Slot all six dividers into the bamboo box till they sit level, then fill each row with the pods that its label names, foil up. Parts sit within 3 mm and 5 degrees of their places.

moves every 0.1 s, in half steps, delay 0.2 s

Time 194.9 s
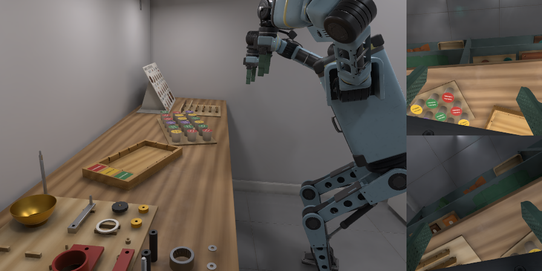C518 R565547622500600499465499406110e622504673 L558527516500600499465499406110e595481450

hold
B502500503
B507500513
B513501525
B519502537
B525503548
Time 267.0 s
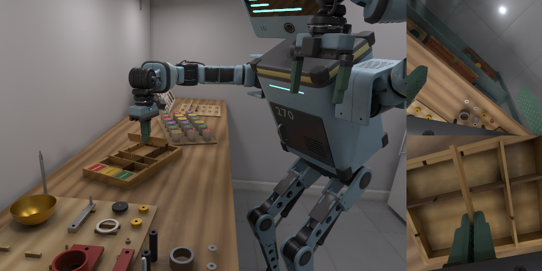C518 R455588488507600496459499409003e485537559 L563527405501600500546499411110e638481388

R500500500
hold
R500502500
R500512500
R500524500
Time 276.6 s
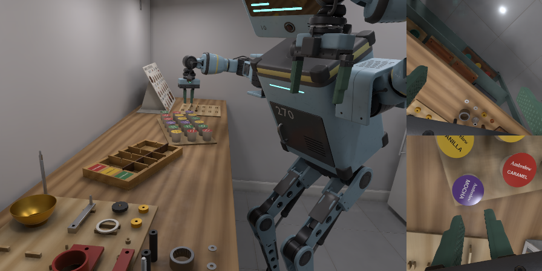C518 R486582641499600498404499473026e563530649 L563527405501600499546499411110e638481388

R522500605500518500500e509500500
R524500606503518499500e500500500
R522498605503518499500e494500499
R521498603500516500500
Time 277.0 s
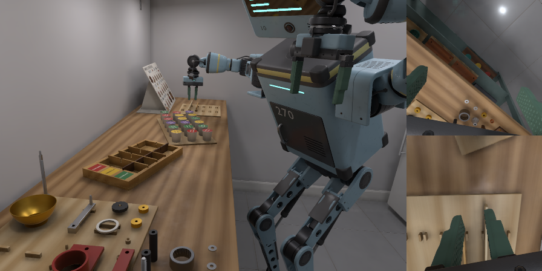C518 R490582665499600498401499487026e565530649 L563527405501600500546499411110e638481388

R519498595500516500500
R516500579502514501500
R512500561503510499500
R508500543501506498500
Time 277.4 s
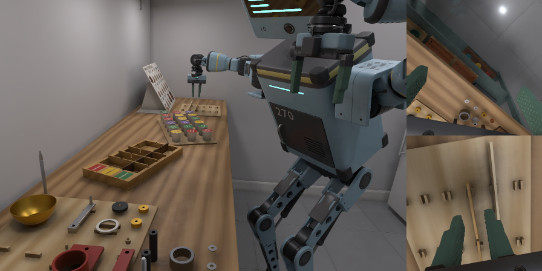C518 R495581687499600498400499500026e561530649 L563527405500600499546499411110e638481388

R502500522
R500500504502502501500
hold
R500500500
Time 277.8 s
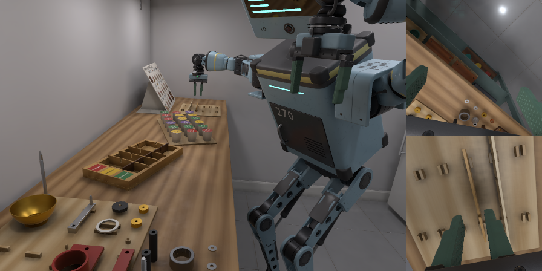C518 R496581695499600498400499504026e557529648 L563527405501600499546499411110e638481388

R497508501
R497530501
R499550502e500520500
R502560501e499526502
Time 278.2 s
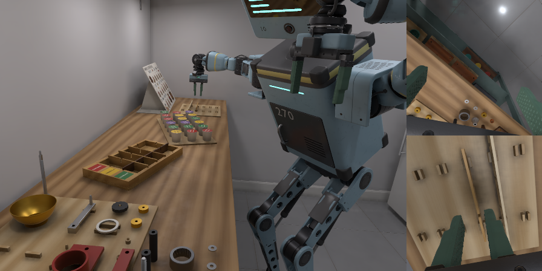C518 R496583695498600499400498504026e558530648 L563527405501600499546499411110e638481388

R502560501
R502552501
R500540500
R499528502
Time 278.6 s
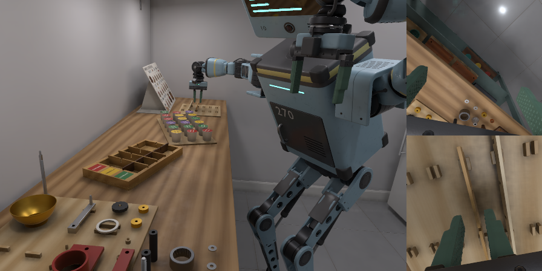C518 R496594695499600499400499504026e557534648 L563527405501600499546499411110e638481388

R499518502
R500508500
hold
R500500500500500500474
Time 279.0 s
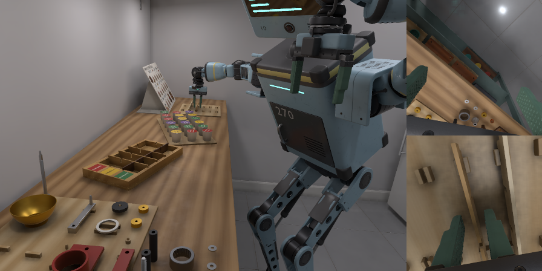C518 R496601695499600498400499505026e556535648 L563527405501600499546499411110e638481388

hold
R500500500
hold
hold
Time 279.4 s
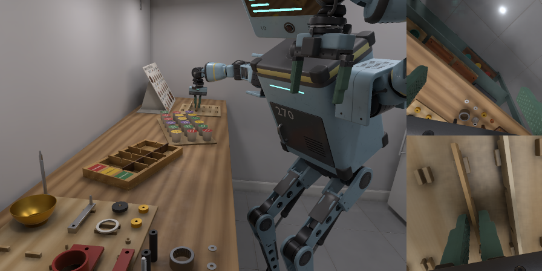C518 R496601695498600498400499505006e556535648 L563527405501600499546499411110e638481388

hold
hold
hold
hold
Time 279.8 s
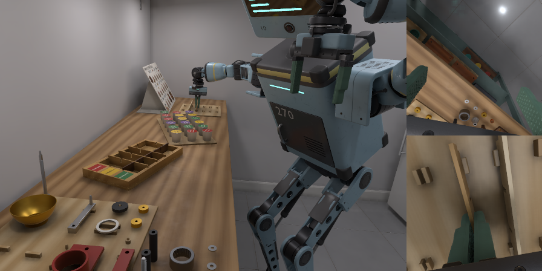C518 R496601695498600498400499504003e556535648 L563527405501600499546499411110e638481388

hold
hold
R500496500
R500480500
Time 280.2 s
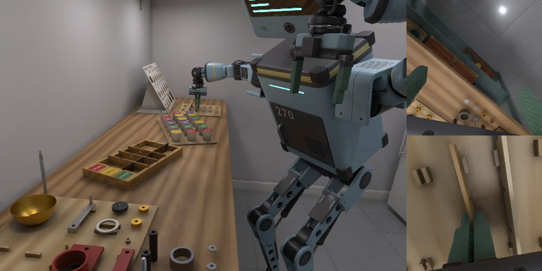C518 R496601695498600498400499504003e556535648 L563527405501600499546499411110e638481388

R501460498
R499440490500498500500
R496430477500496500500e520484502
R489436449500490500500e529488502
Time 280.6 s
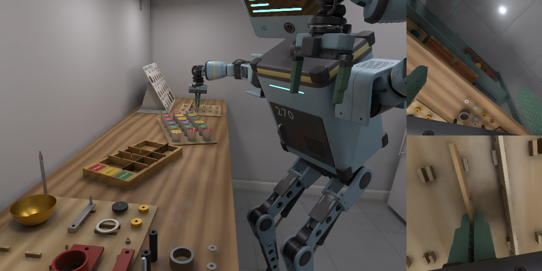C518 R496595695498600499400498504003e558532648 L563527405501600499546499411110e638481388

R484452421500484500500e533488502
R481472401500480500500e530494503
R479490393498480499500e522500501
R477498392498482499500e509500500
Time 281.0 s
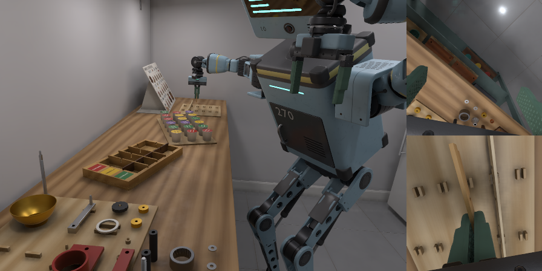C518 R494583684498600499400498497003e563530649 L563527405501600499546499411110e637481388

R478500390498482499500e500502500
R478498390497480501500e496502500
R478500390499480502500e487502500
R476500389500482500500e478504499
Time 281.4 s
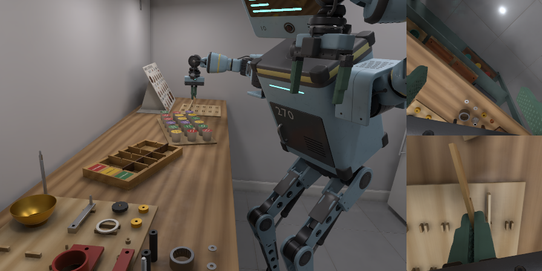C518 R489582658499600499402499481003e566530649 L563527405501600499546499411110e638481388

R476500389498482499500
R478500390498480499500
R480500391500480500500
R478498390500480500500e449502493
